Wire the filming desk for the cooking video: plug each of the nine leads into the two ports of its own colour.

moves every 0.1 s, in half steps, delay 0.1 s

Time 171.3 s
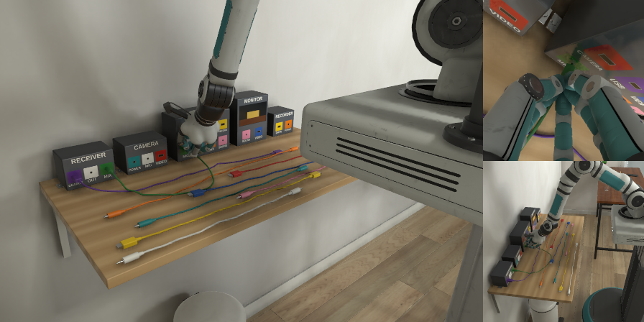C522 R465587499467576556589507544003t500492647i511497649m505507648r493510648l488496648e522448435

R501500501
Ri493503496m495494496
Rr504493496
Rt500518488i474509481m483478480r516477481l527509481
R500498503t500531474i459513458m474465456r525464458l542514458
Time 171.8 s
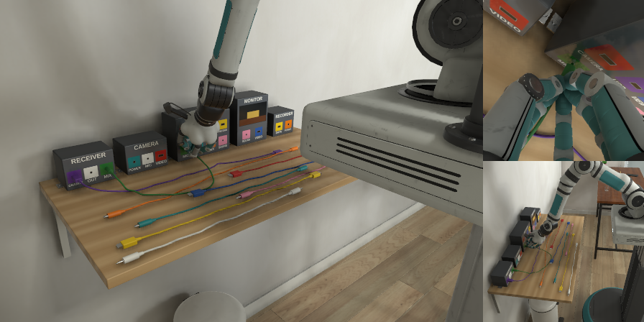C522 R465587499467576556589507544003t500492647i511497648m505507648r493510648l488496648e522449435

R497498505t500537464i453515441m472460439r529459441l548516441
R495496510t500535466i454514443m473461441r528459442l546516443
R491494514t500534467i454514444m473462442l546517443
R489492518t500533468
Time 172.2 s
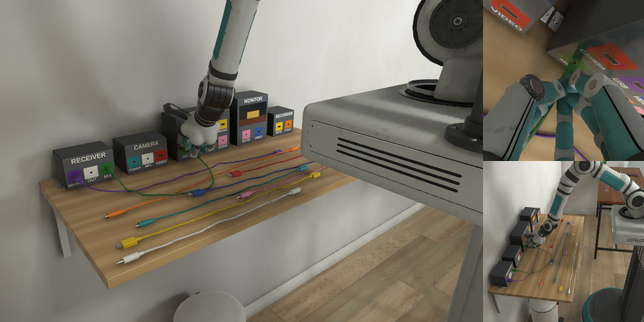C522 R465588499467577555589507544000t500496644i509498646m503505646r495509647l491496647e522449435

R488492519
R491494516t500533468
hold
R491494516
